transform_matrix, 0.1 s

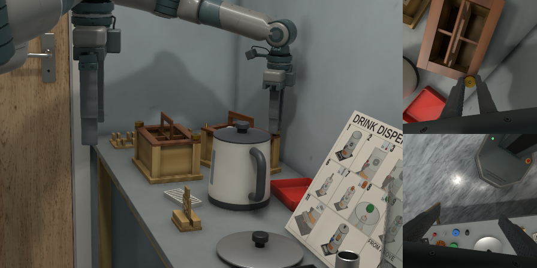R 406 -176 309, 0 0 -100, -35 94 0, 128. L 580 601 127, 0 0 -100, 11 99 0, 23. Base. Camera 860 -1141 597, -26 93 -27, 96 28 3
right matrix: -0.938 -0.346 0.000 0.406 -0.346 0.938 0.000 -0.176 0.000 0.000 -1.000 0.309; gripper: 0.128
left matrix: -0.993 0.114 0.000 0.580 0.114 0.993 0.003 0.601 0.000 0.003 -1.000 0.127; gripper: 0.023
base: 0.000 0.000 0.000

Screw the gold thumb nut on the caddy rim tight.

right matrix: -0.938 -0.346 0.000 0.406 -0.346 0.938 0.001 -0.176 -0.001 0.001 -1.000 0.309
left matrix: -0.985 0.172 0.000 0.580 0.172 0.985 0.002 0.601 0.001 0.002 -1.000 0.127; gripper: 0.000
